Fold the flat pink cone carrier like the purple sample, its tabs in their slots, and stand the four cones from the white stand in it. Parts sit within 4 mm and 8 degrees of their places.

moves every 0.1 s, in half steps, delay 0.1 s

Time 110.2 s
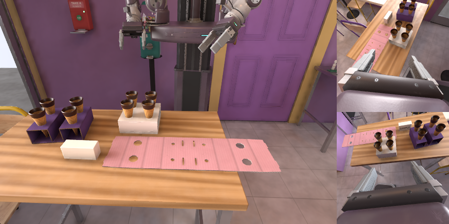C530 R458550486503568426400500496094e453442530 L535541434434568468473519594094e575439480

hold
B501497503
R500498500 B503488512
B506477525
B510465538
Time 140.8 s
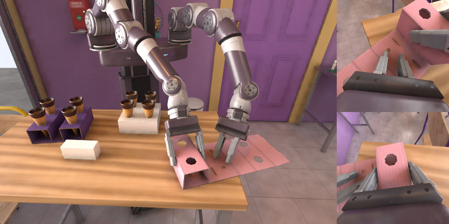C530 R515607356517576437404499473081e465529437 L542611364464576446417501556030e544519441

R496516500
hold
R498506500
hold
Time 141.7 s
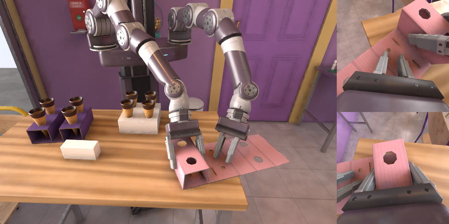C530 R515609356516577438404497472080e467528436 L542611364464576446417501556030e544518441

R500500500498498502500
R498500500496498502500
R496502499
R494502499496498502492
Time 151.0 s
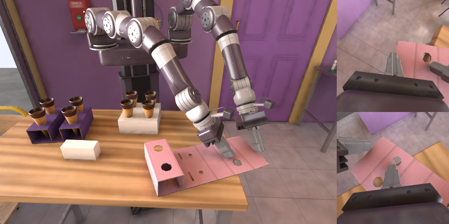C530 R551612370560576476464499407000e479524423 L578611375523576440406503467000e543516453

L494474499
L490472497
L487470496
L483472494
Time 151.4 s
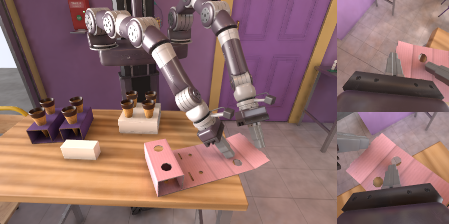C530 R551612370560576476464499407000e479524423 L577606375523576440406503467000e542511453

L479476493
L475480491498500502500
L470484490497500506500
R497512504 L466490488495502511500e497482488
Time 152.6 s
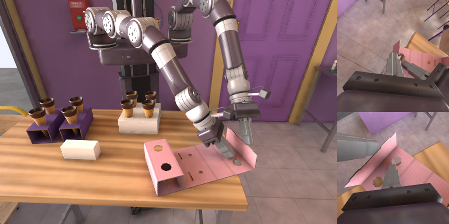C530 R550612370560576476464500407000e479524423 L568600371509575435407484468000e546503449

R495488505 L555518521496500517500
R482480498 L534522514496500513500
R463476491 L515520510495500509500
R438488486 L501520506497500506500
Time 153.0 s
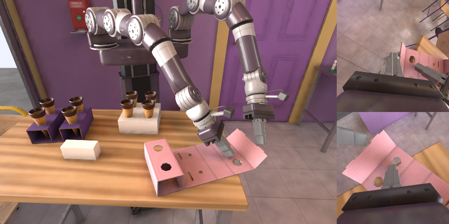C530 R549610369560577476463500407000e478519422 L578605375500573432409472469000e555508450

R423500481 L494518501499500504500
R437510484 L490514497
R465516490 L486510498
R486518500 L481506496
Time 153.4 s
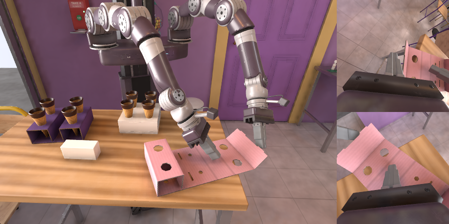C530 R536610365560576476463500407000e472517418 L577608374498573432410469470000e555511450

R494518503 L475502495
R497514504 L469494492497500504500
L462488489495500511500
L462478487496500517500
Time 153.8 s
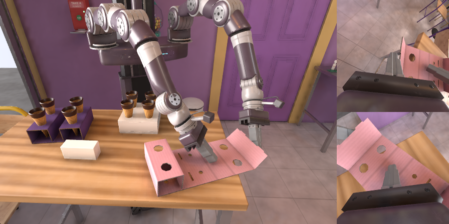C530 R536612365561576476463499407000e472518418 L572608373497572430411467470000e553511449

L466464488494500519500
L466452488494500517500
L462446489496500513500
L454446484495500511500
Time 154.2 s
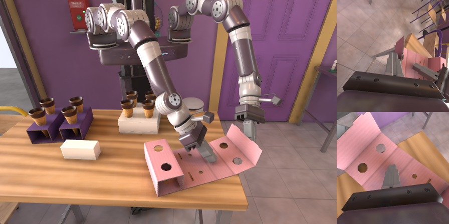C530 R536612365561576476463500407000e472518418 L565601371489568428415455471000e551504448

L445452481497500510500
L441464479497500506500
L439476477
L452488484
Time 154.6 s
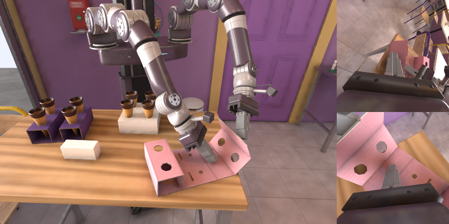C530 R536612365561576476463500407000e472518418 L554592367485566426418450472000e544498447

hold
L521500507
L561504521500500502514
L586522529500500500500
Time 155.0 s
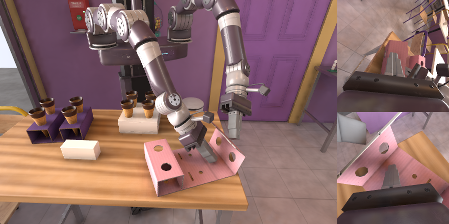C530 R536612365561576476464500407000e472518418 L553591367485566426418450472000e546498448

R497512504 L593542533501502496540
R497496504 L582550530500508488536
R492472503500500502530 L566546526498516480540
R475444497 L551536522495522474536
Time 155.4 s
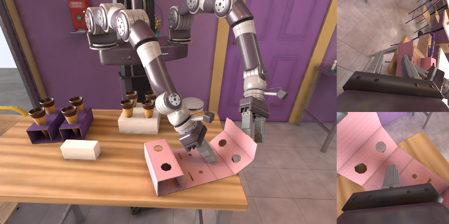C530 R535611365560576476463500407000e471516418 L571600372485567427415454475064e557508451

R451426492 L543524521493524473516
R432428486 L526514513493524473500
R423432481 L509514507495524472500
R414446476 L498512500494524470500
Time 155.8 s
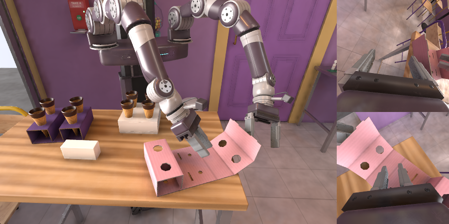C530 R526597362560576476463499407030e464500416 L579605376485566427405471494094e561513453

R406458474 L490512499494524470500
R404478472 L484510500495524472500
R402494472 L480506499495522474500
R421518478 L480506499496520480500
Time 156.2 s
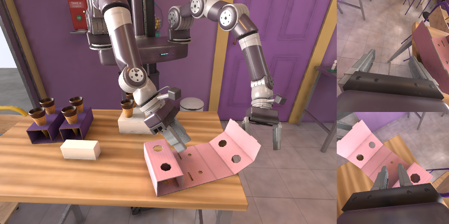C530 R507591356560576476463500407030e452494412 L578608375486567427401491511094e559515453

R444536485 L480504499496516484500
R471542494 L488502500497508490500
R490532499500500502500
R498518502
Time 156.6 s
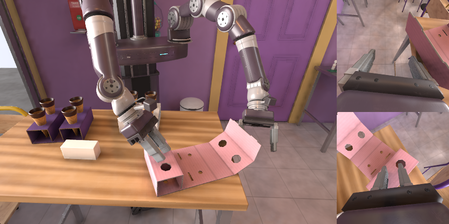C530 R497597353561576476464500407030e448500409 L574609375486566427402502521094e558516452

hold
hold
hold
hold
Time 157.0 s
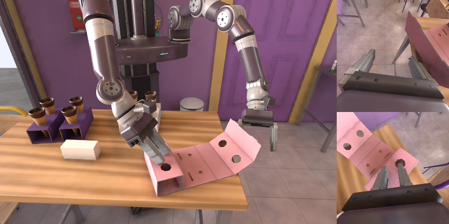C530 R497597353560576476464500407030e448500409 L574609375486566427402501520094e558516452

hold
hold
L500498498
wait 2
L498500500
hold
L490500497
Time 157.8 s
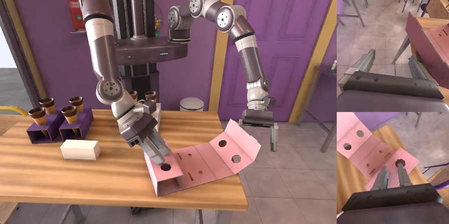C530 R497597353561576476464500407030e448500409 L575609375486566427402501520094e558516452

L467500490
L445498483
L437496480
L439488481
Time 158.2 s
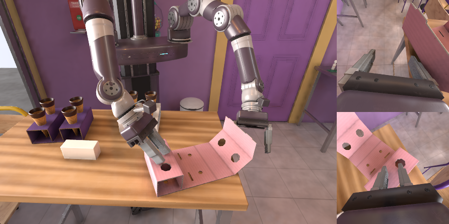C530 R497597353561576476464500407030e448500409 L566609372486566427402501520094e552515450

L448474484
L458460485500498502500
L460456485503492510500
L459460481504484520500
